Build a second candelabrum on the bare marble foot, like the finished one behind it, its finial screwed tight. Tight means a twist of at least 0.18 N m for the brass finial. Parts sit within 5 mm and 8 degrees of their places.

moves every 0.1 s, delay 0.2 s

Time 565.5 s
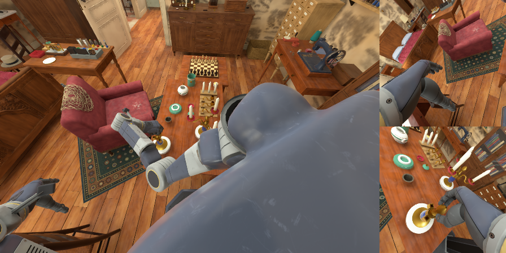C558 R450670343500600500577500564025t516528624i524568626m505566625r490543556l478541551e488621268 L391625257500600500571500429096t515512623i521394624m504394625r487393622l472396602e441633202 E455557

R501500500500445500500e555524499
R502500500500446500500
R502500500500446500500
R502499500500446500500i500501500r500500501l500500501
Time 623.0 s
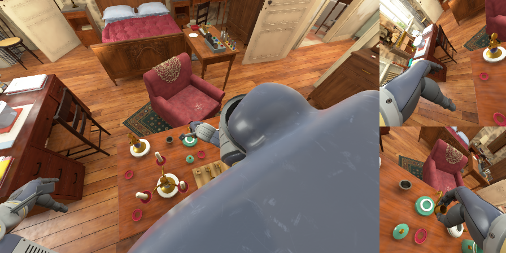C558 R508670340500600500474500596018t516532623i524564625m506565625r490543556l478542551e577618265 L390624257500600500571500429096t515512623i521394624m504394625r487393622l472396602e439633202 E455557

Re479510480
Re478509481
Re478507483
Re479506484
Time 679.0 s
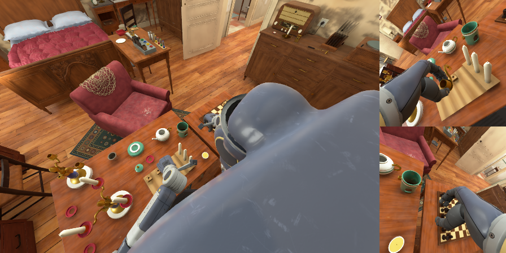C558 R530670354500600500475500597038t515520624i524574625m506573625r490540566l479539559e540631253 L476673294500600500548500412018t515473624i524440625m507440625r490457556l478458551e449635203 E455557

L500469499500518500500
L500469499500518500500
L500469499500518500500
L500469499501518500500
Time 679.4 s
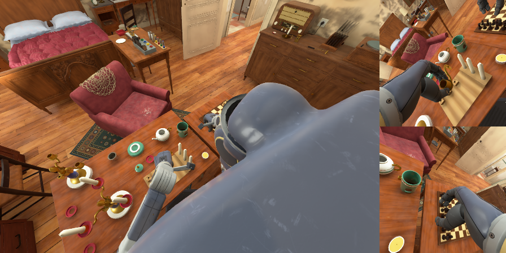C558 R530670354500600500475500597038t515520624i524574625m506573625r490540566l479539559e540631253 L476659294500600500522500403018t515473624i524440625m507440625r490457556l478458551e450635202 E455557

L500470498500518500500
L500470498500518500500
L500471499500517500500
L500475499500514500500t505472489m498513494
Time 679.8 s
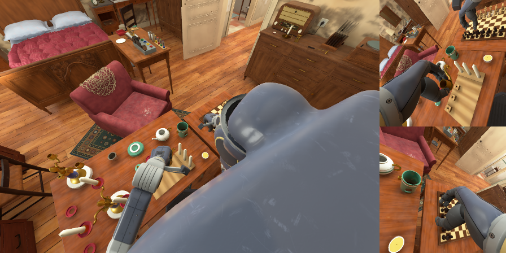C558 R530670354500600500475500597038t515520624i524574625m506573625r490540566l479539559e540631253 L476646294500600500495500400018t515473624i524440625m507440625r490457556l478458551e444634208 E455557

L500479499500512500500e481493518
L501483498500510500500e484494515
L501487498500507500500
hold
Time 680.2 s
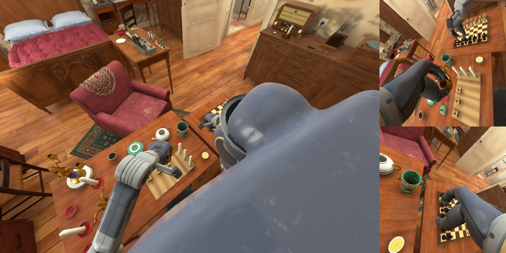C558 R530670354500600500475500597038t515520624i524574625m506573625r490540566l479539559e540631253 L476637294500600500475500403017t517472624i524439625m505440625r490457556l478458551e437631216 E455557

L500498499
hold
Lt502474490i497518493m500512494
hold
hold
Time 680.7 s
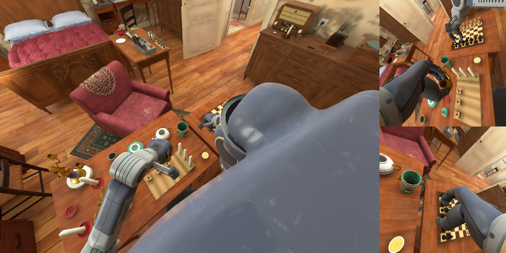C558 R530670354500600500475500597038t515520624i524574625m506573625r490540566l479539559e540631253 L476635294500600500473500404017t517472623i524438625m505440625r490457556l478458551e435631217 E455557

B502503502
B508510509
B516521518
B523533527
